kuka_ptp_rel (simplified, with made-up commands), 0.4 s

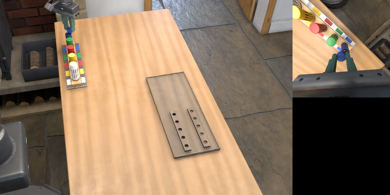R joints -59 45 63 0 72 16, 421 478 129, 0 0 -100, -69 73 0, 24. Torso joints 448. Base. Camera 359 -895 1040, 20 68 -71, 96 -28 0

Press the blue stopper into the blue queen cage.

PTP_REL {A1 -1.10, A2 0.29, A3 -0.32, A4 0.00, A5 0.03, A6 1.10}
GRIP(1.2)
